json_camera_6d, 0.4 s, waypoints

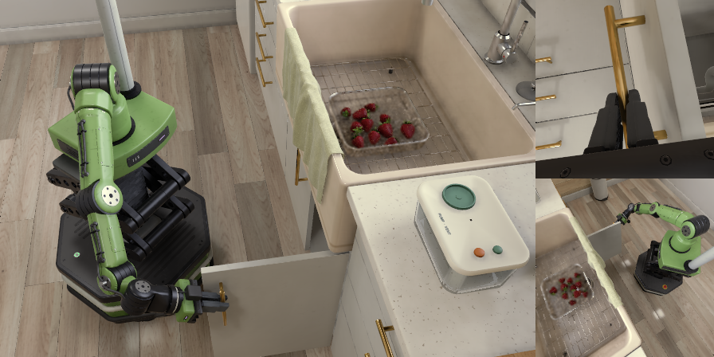R -117 318 1368, 84 18 51, -24 -72 65, 12. Camera 1779, 1 -67 -74
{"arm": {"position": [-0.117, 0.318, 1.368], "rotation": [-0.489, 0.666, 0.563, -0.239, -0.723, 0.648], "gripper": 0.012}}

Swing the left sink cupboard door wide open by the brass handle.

{"arm": {"position": [-0.115, 0.319, 1.366], "rotation": [-0.492, 0.660, 0.567, -0.224, -0.726, 0.651], "gripper": 0.027}}
